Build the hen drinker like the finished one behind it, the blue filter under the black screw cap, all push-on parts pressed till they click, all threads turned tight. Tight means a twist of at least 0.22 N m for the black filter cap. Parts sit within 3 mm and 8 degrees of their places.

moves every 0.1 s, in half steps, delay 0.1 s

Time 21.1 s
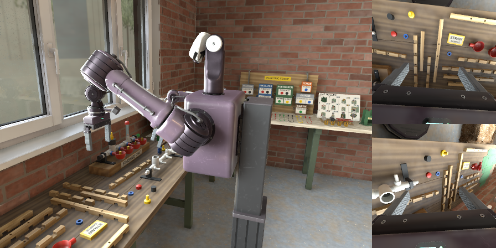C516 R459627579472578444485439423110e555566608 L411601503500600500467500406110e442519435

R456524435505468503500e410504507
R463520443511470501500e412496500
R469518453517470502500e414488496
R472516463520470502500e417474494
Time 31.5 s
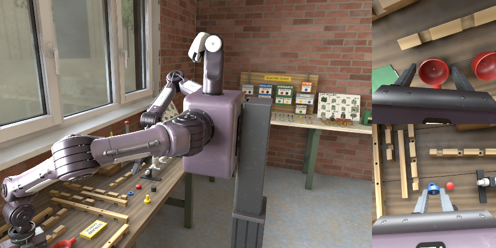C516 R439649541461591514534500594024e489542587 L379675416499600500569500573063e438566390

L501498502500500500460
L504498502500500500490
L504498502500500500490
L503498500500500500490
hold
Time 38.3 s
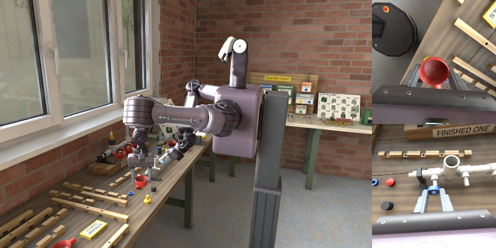C516 R471660587433570523532500595024e514560632 L452648514500600500401500488058e465552447

R498536501507500520500
R500516500503500510500
hold
hold
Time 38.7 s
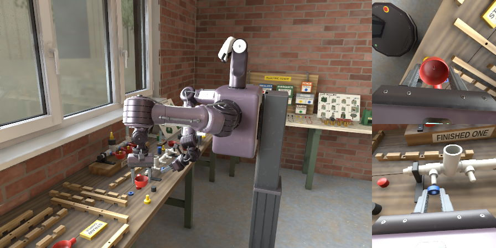C516 R470669588422557527533500594024e508567624 L452648514500600500401500488058e465552447

hold
R490500503
R478500508
R476500509
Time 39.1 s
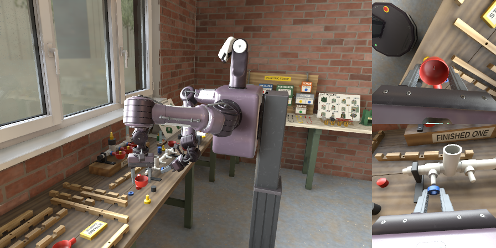C516 R469669588422557527533500595024e507566623 L452648514500600500401500488058e465552447

R479500509
R481498508e499486498
R482498507e505492509
R490498503e504496505
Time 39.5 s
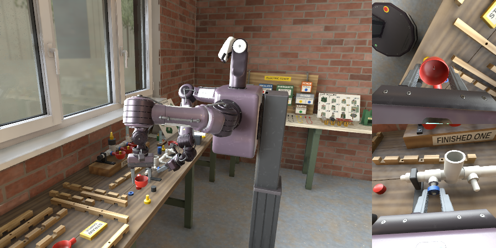C516 R464669590423557527533500595024e506563621 L452648514500600500401500488058e465551447

R498498501e496496498
Re497498497
hold
hold
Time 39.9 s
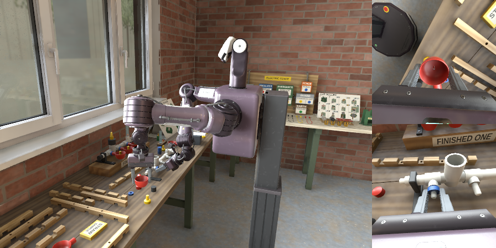C516 R462669591422557527533500595024e506562622 L452648514500600500401500488058e465552447

hold
hold
R503500500500502500520
hold
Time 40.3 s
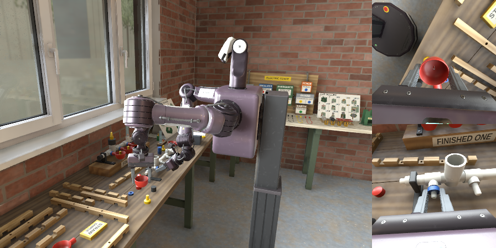C516 R462669591423557527533500594024e506562622 L452648514500600500401500488058e465552447

hold
hold
hold
hold
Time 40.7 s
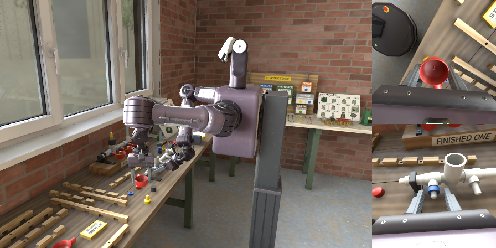C516 R462669591423557527533500594044e507563623 L452648514500600500401500488058e465552447

R502480499e500484500 L510496518500494500500
R500446500497500500500e519466526 L521492547500486500500
R495428504478510492460e547456560 L532490580500478500500e475496573
R488426510448528484460e579456585 L543488605500468500500e475484601
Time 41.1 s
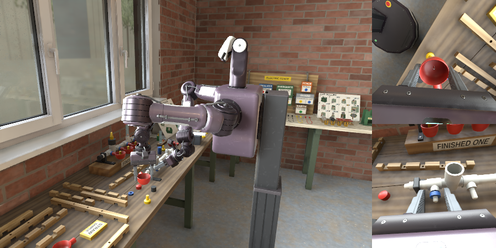C516 R462662591424559526534503594044e509560625 L455647521500600500402500481058e463551451

R476428512430542478460e586464582 L547488619501464502500e482486619
R471434512426550473500e573476559 L551492621500464500500e493486626
R462458514428556469500e545492533 L550502620500462500500e501496627
R453492516432560465466 L548512617501460502500e510520624
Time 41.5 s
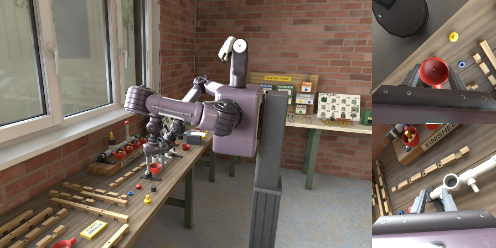C516 R454647594446583509571540559020e528551643 L467646551500600499413500452058e460548483

R456530513438562460500 L545534611503460500500e516542617
R471564506443564456500 L542556603502460499500e523552606
R484580500450564456500 L537572591502462499500
R492580499457562455500 L534578578501466502500
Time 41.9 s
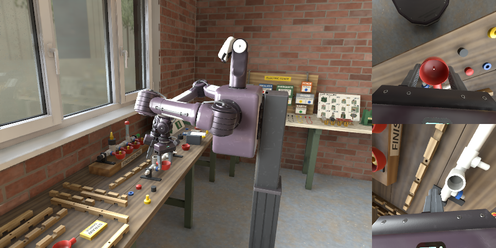C516 R447657597471595491595530506000e525558642 L475655572501600499429500430058e464555503

R493562498468552462500 L527566558501474502500
R495544497480536473500 L518548537501482502500
R497524497489520483500 L508526519503488500500
R500508497496508493500 L505508506
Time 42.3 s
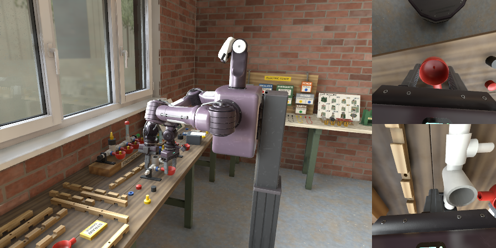C516 R445670597491597476595501469000e517570635 L481669584500600499443500418058e471568517

L502500499
hold
hold
hold
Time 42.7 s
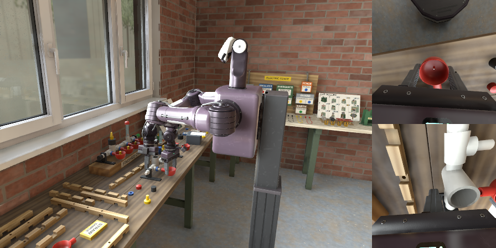C516 R445670597492597475594499467000e516571634 L481669585500600500444500417058e472569518

hold
R501498494 L501498494
hold
hold
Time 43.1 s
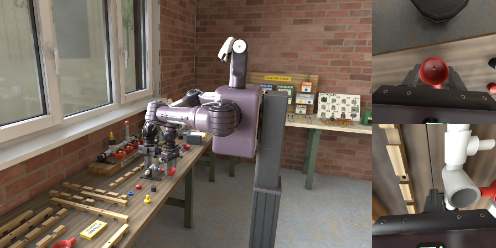C516 R445670597492597475594499467000e516571634 L481669585500600500444500417058e472569518

hold
hold
hold
hold
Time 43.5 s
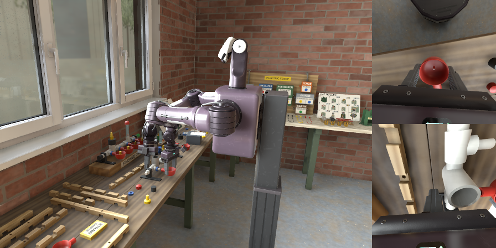C516 R445670597492597475594500467000e516571634 L481669585500600500444500417058e471569518

hold
hold
R512496495 L488500502498500501500
R522496492 L475500505
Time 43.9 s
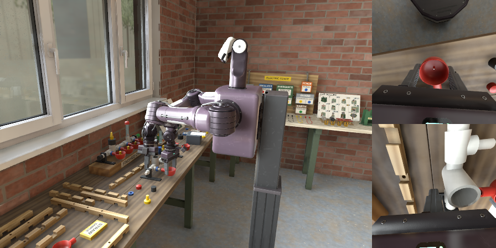C516 R445670597492597475594500467000e516571634 L480669585500600500444500417058e471569518

R516498494 L474498506
L480498504
L487498500
L496498498501500502500
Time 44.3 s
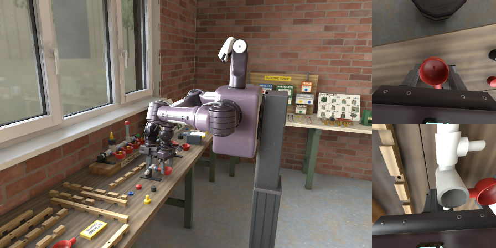C516 R448670596492597475594500467000e518571635 L475669586500600499444500417058e473569519

hold
hold
hold
hold
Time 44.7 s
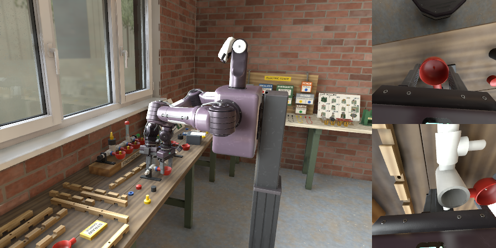C516 R448670596492597475594500467000e518571635 L475669587500600500444500417058e472569519

R509498495 L493498501
R518498493 L486498502
R522498492500500500500 L480498504
R525498490 L474500506
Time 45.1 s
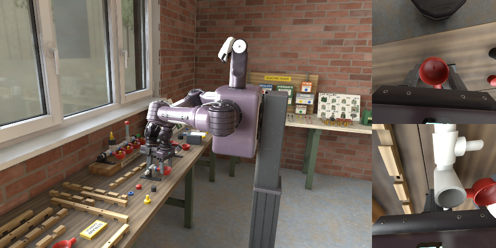C516 R449670596490597476594501467000e519571636 L474669587501600499443500418058e473569520

hold
R525500487
hold
hold
R531500484e499494498 L470500504
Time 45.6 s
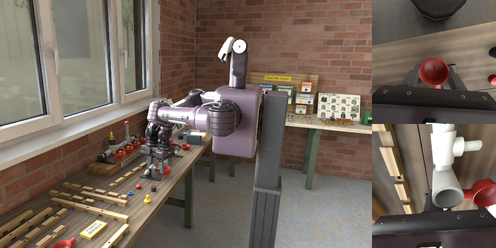C516 R449670596488597477594503466000e520571637 L474669587502600499443500418058e473569520

R536500483 L464500507
R537500482
hold
hold
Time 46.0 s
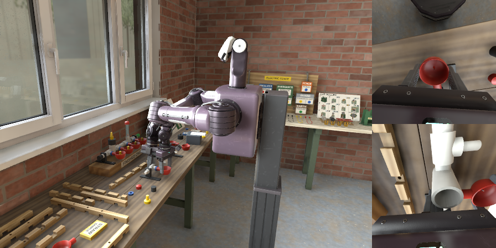C516 R449670596488597477594504466000e520570638 L474669587501600499443500418058e474569521

hold
hold
R519500489 L481500503
R506498495 L494498499503498503515
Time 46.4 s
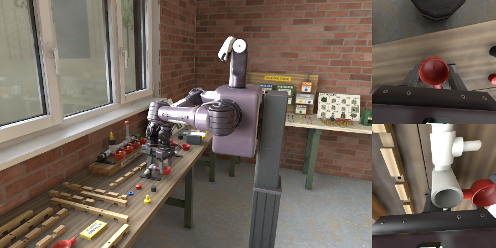C516 R449670596488597477594504466000e520570638 L474669587501600499443500418058e474569521

R505496496 L497498500
hold
hold
hold
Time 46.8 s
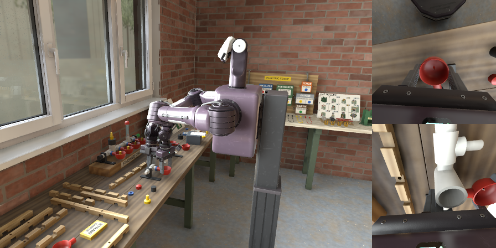C516 R448670596491597476594501467000e519570636 L474669587501600499443500418060e473569520

L502500496
R502498499 L502498496
L503484497
L503470497
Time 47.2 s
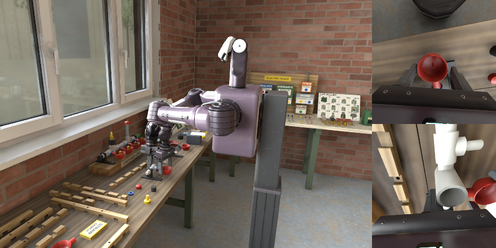C516 R449670596492597475594500467000e519570636 L473669587500600500443500418073e473569520

L503468497
R499494496 L499472493500502500500
R491476486497498500500 L490468475500510500500
R481454471493494501500 L476460452500522500508
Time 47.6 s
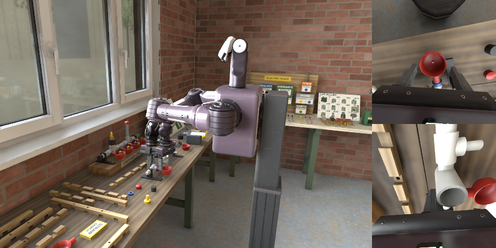C516 R449669596492597475594500467000e519570636 L474663587500600500443500418073e472566519

R479440437486488502500 L461454425500534500500
R479436403480484504540 L450456406500542500500e465450420
R478446380475482505540 L444468395500546500500
R479462372474480503540 L445482393500546500500
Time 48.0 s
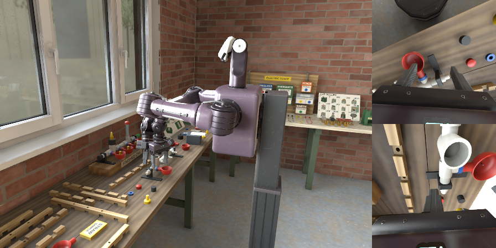C516 R444657583493593465597498475000e515567633 L465654573499600500425499434073e464556504

R480476376475482505540 L443494391500544500500
R482480388477484506540e468512452 L440498391500544500500e493476410
R486484415484488506529 L439498389497544500500e499474418
R492488447490494503500 L443498391497544500500e503482419
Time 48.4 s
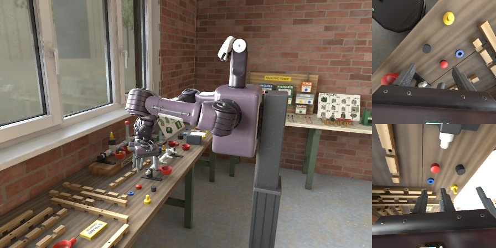C516 R439651556496585447599498490035e508569624 L451652549499600501407500464081e460550482

R500494474494498502500 L443498391500544500500e509484423
L440498391500544500500e511494423
L442498392498546501500e513506424
L442498392498546501500e514520429
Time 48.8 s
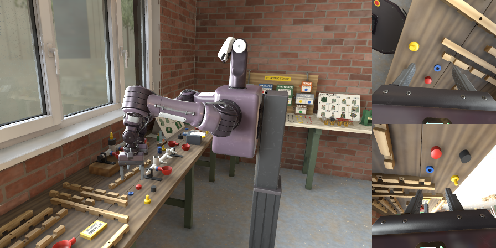C516 R437650549496582443600500493050e506570621 L436651521500600501400500502081e462547458

L442498392500544500500e516522435
L442500390500544500500e516520445
L442498392498546501500e515516456
L443498394498546501500e515514464
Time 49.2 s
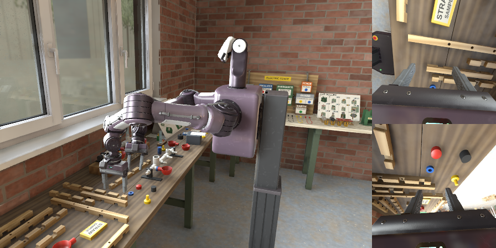C516 R437650549496582443600500492050e506570621 L423652500500600501405500532081e465550446

L447498401498542501500e509510480
L454498413498536501500e506516485
L466496437498528501500
L480498457498518501500
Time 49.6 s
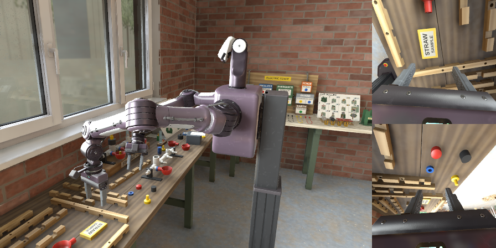C516 R437650549496582443600500492050e506570621 L410652476500600501421500562081e468553439

L492498481500510500500
hold
L503498503498500501500
hold
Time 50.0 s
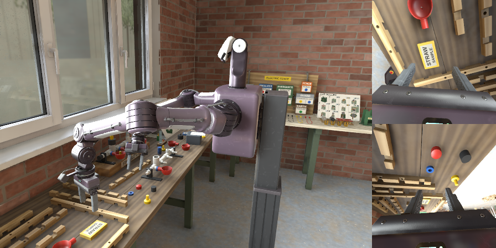C516 R437650549496582443600500492050e506570621 L408652472500600501426500567081e469553438

hold
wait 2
L504496502
R504498502 L507496505
hold
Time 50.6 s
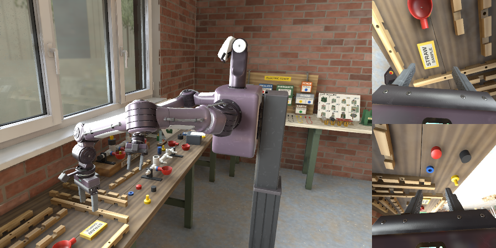C516 R437650549496582443600500492050e506570621 L408652472500600500425500567081e468553438

hold
hold
B500502500
B500512500
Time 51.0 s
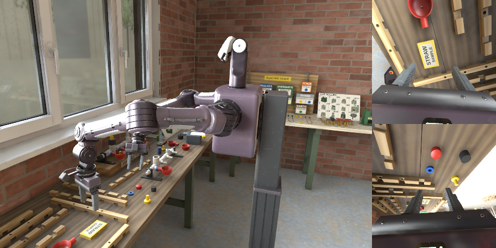C516 R437650549496582443600500492050e506570621 L408651473500600500425500567081e469553438

B500524500
R501500494 B499529500
B499525500
B500513500
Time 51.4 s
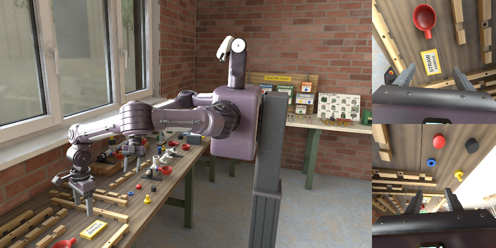C516 R434650540496582443600500492050e504570613 L405652463500600500425500567081e466553430

hold
hold
hold
hold
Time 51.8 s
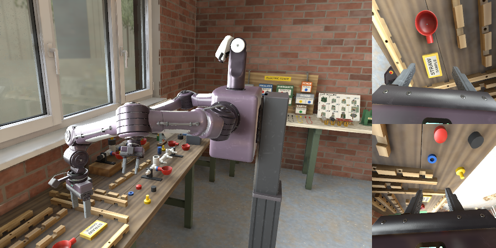C516 R434650539495582443600500492050e503570611 L404651463500600500426500567081e465553427

R501498489
hold
hold
hold
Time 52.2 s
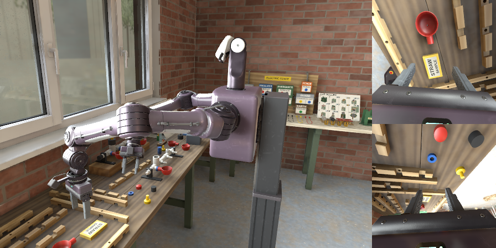C516 R433650538496582443600500492050e503570610 L404652461500600500425500566081e465553427

hold
R504522502
R503550500
R504568499
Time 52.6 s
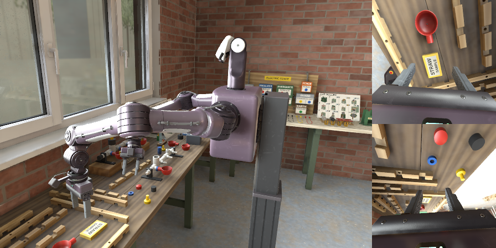C516 R434654539496582443600500492050e503571610 L404651462500600500425500567081e465553427

R503572500
R504572502
R505568503
R505552503
